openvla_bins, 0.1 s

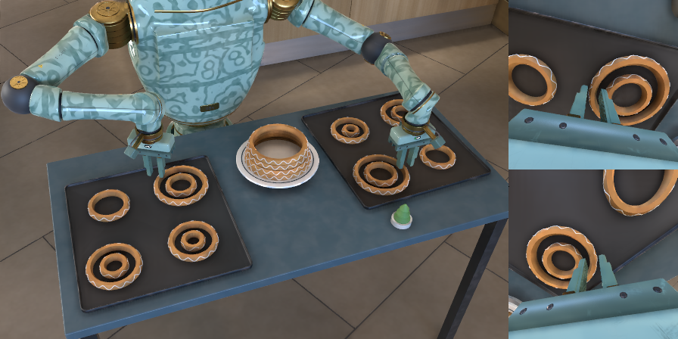R -263 5 1515, -1 74 67, -98 -14 14, 22. L 418 -20 1567, 0 73 68, -95 22 -24, 22. Base. Camera 1084, 0 -73 -68

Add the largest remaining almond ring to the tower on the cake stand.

128 128 128 128 128 128 52 128 131 130 128 128 128 51 128 128 128
